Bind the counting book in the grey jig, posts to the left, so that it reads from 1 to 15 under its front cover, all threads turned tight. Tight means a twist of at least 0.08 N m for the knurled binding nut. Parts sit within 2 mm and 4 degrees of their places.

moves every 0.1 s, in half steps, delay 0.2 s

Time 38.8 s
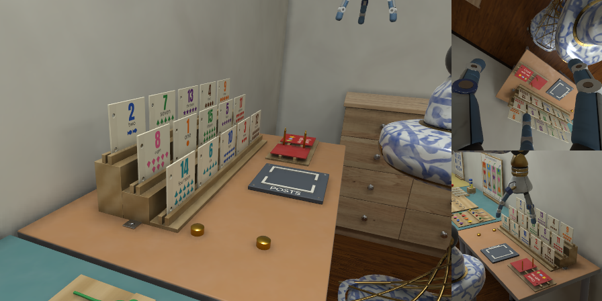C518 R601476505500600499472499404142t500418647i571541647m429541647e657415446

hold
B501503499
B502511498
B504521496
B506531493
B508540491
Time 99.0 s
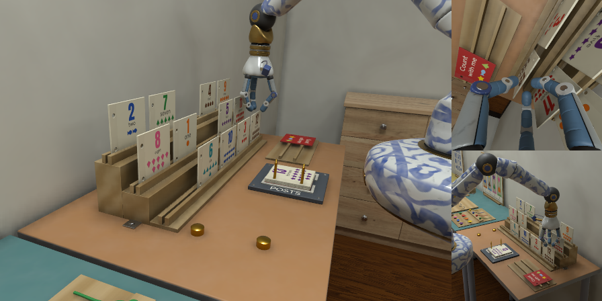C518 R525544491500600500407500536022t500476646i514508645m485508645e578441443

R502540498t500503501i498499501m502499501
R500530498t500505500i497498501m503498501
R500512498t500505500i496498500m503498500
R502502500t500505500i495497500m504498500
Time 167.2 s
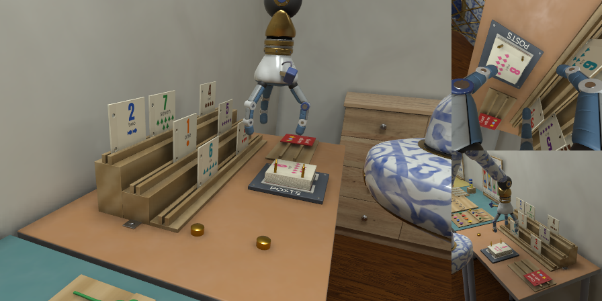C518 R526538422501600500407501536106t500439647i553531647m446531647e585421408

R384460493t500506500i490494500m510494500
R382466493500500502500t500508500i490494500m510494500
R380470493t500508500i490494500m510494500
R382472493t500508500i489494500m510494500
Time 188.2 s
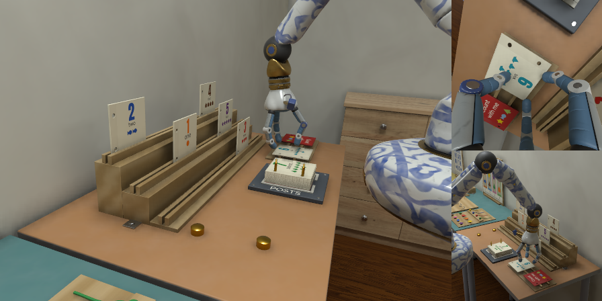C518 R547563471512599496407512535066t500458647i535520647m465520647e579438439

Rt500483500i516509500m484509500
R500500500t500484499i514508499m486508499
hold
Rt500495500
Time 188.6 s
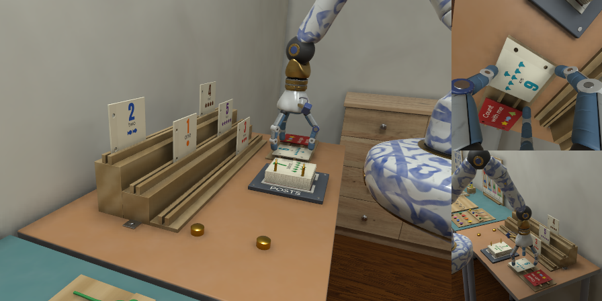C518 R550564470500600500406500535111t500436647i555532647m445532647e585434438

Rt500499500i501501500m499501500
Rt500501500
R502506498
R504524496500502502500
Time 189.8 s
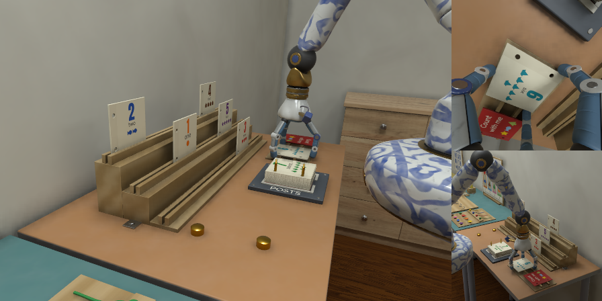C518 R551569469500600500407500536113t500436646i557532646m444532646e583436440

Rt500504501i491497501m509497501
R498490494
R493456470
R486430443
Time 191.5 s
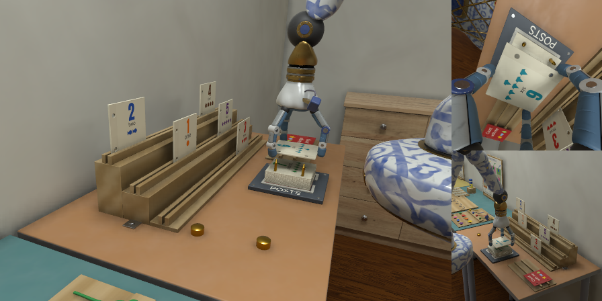C518 R542553427501600500407501536112t500435647i556531646m444531646e585422412

R496504488
R491510480
R493514482500502500500
R496516488
R498518494
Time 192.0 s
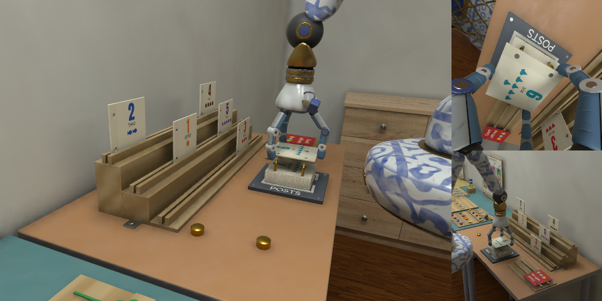C518 R541555424501600500407501537112t500435647i556531646m444531646e582423412

R500516498
R500510500
R500506500
hold
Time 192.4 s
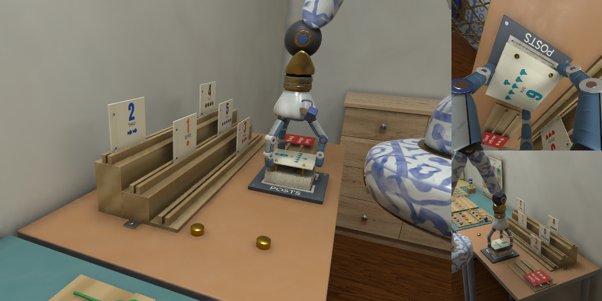C518 R541558423501600500407501537112t500435647i556531646m444531646e580425413

hold
hold
R500512500i491496501
R500524500i493497501m507497501
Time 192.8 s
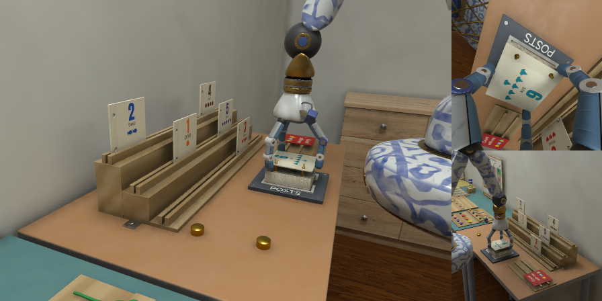C518 R541559423501600500407501537112t500435647i556531646m444531646e579425413

R500520500t500501500i498499500m502499500
R500508500t500499500i500501500m499500500
Ri501501500m499501500
Rt500498500i502501500m499501500
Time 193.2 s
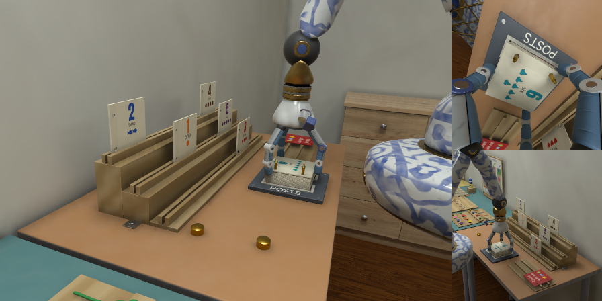C518 R541563423501600500407501537114t500434647i557531646m443531646e576427414

Rt500497500i502501500m498502500
Rt500496500i503502500m497502500
Ri503502500m497502500
R500492502i502502500m498502500
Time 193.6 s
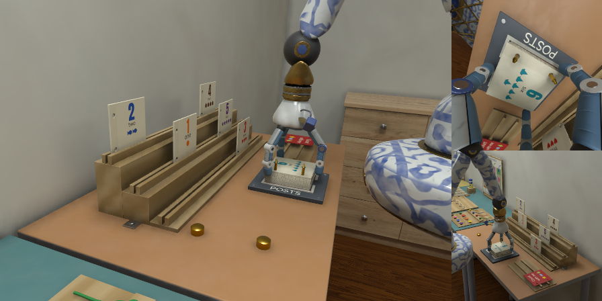C518 R541563423501600500407501537119t500432647i559532646m442532646e576427414

R496462506
R489434514t500506499i496499500m504499500
R471422535t500511499i491496500m509496500
R450420558t500511499i489494500m511494500
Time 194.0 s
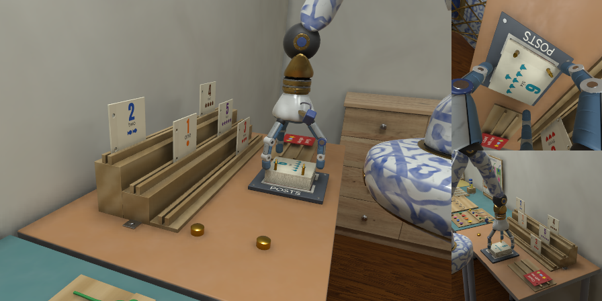C518 R540557424501600500407501537124t500430647i561534647m439534647e579425413

R439424573t500508500i489494500m511494500
R435432579t500505500i489494500m511494500
R431446585t500504500i489494500m511494500e480520539
R428458591t500505500i489494500m510494500
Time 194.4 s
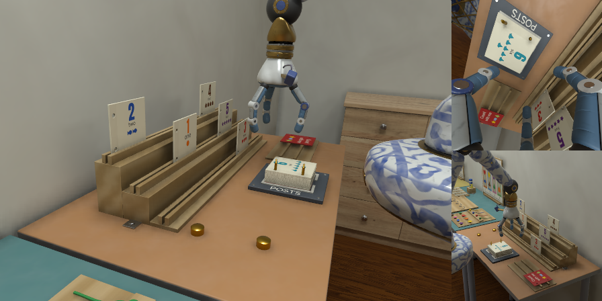C518 R529541436501600499407501537096t500442646i548528646m452528647e585422413

R426468595502498502500t500507500i490494500m510494500
R426474593t500509500i490494500m510494500
R433482583t500510500i490494500m510494500
R443492568500500502500t500512500i490494500m510494500
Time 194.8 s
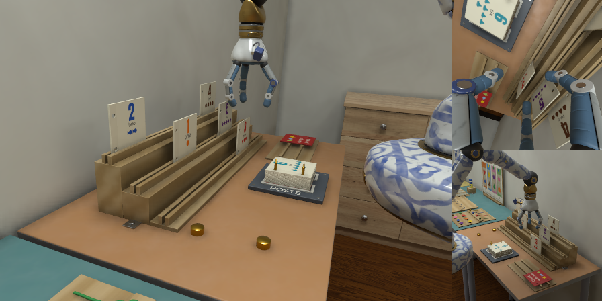C518 R512531459501600500407501536069t500451646i534520647m466520647e576431425

R458504544t500512500i490494500m510494500
R473514523t500512500i490494500m510494500
R486510509t500512500i496497500m504497500
Rt500512500i496498500m504497500
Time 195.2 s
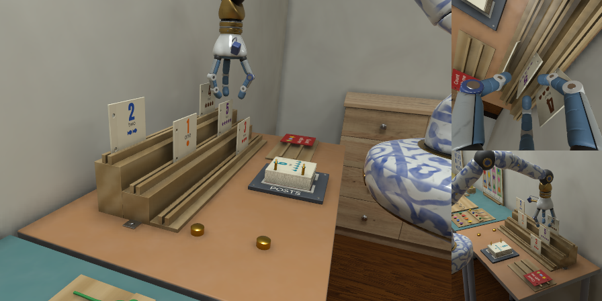C518 R503531469501600499407501536044t500464647i524514647m476514647e570439431

Rt500501500i496498499m504498499
Rt500503498i491495497m509495497
R500506500t500505500i496498500m504498500
R500526500i498499501
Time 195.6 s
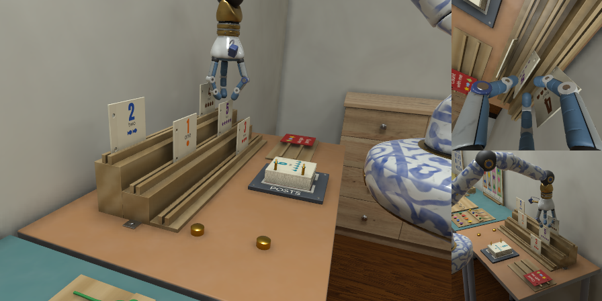C518 R502532469500600500407500536027t500474646i517510646m483509646e568440432

R500542500t500503501i498499501m502499501
R500532498t500504500i497498500m503498500
R500512498t500505500i496498500m504498500
R500502500t500505500i496498500m504498500
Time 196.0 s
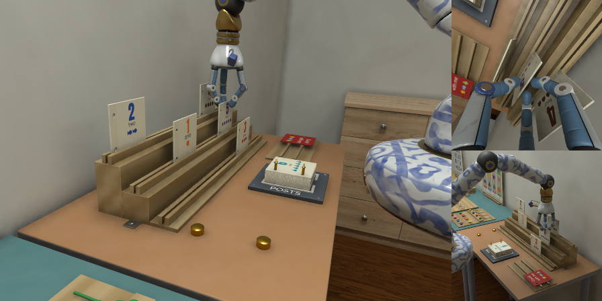C518 R502538469500600500407501536019t500479647i514508646m486508646e567442433

Rt500505500i496498500m504498500
R500500500t500505500i496498500m504498500
R500500500t500505500i496497500m504498500
Rt500505500i496497500m504497500
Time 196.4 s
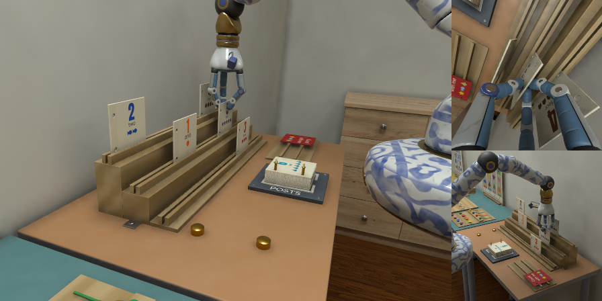C518 R502539469500600500407500536008t500486647i509506647m491506647e567442433

Rt500499500i500499500m504497500
R500494500t500504498i496497497m504497497
R502470498t500508496i491495494m508495494
R506442498t500511494i487493491m511493491
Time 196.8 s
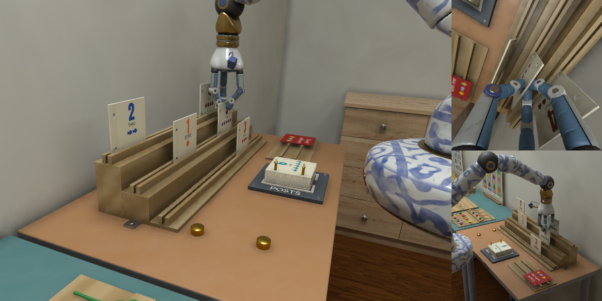C518 R502539469500600500407500536003t500487647i508504647m493504648e567442433

R522422495500500498500i488493492
R544422494498500494500t500510495m511493493
R580452495496500490500
R606492498495500486500
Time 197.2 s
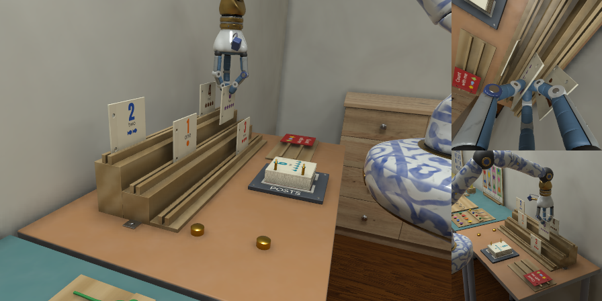C518 R505526468501600500407501536000t500490646i506504646m494504646e570438431

R614524499493500482500
R610544504493500478500
R602564508491500474500
R592574508491500474500
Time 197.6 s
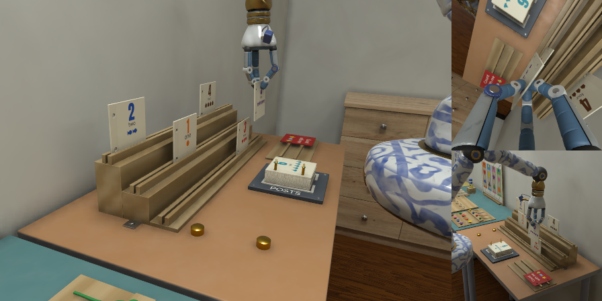C518 R527525468511599496407512536000t500490646i506504646m494504646e581430427

R580574509491500476500
R566564507493500478500
R540546504495500486500
R518530501e497514518
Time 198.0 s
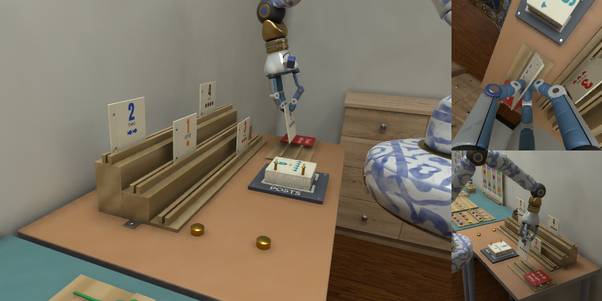C518 R548542469530595489411532534000t500490646i506504646m494504646e580433433

R506514500
hold
hold
hold
